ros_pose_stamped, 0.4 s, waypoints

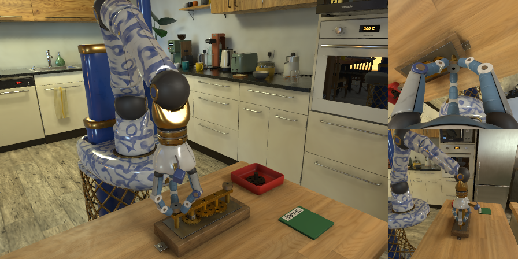R 496 -147 940, 0 0 -100, -87 -49 0, 23, tips 0 -18 147, 17 10 147, -18 11 146. Base. Camera 932 -462 1288, -72 62 -31, 65 76 -2
pose: {position: {x: 0.4956, y: -0.1467, z: 0.9403}, orientation: {x: -0.862, y: 0.507, z: -0.001, w: 0.001}}
gripper: {position: 0.0232}
thumb: {thumb_x: 0.0000, thumb_y: -0.0181, thumb_z: 0.1468}
index: {index_x: 0.0167, index_y: 0.0097, index_z: 0.1473}
middle: {middle_x: -0.0181, middle_y: 0.0115, middle_z: 0.1465}
base: {forward: 0.0000, left: 0.0000, turn_left: 0.000}

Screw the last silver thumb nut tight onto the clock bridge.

pose: {position: {x: 0.4949, y: -0.1447, z: 0.9398}, orientation: {x: -0.980, y: 0.199, z: -0.001, w: 0.001}}
gripper: {position: 0.0301}
thumb: {thumb_x: 0.0000, thumb_y: -0.0223, thumb_z: 0.1467}
index: {index_x: 0.0196, index_y: 0.0115, index_z: 0.1465}
middle: {middle_x: -0.0200, middle_y: 0.0119, middle_z: 0.1464}
base: {forward: 0.0000, left: 0.0001, turn_left: 0.000}
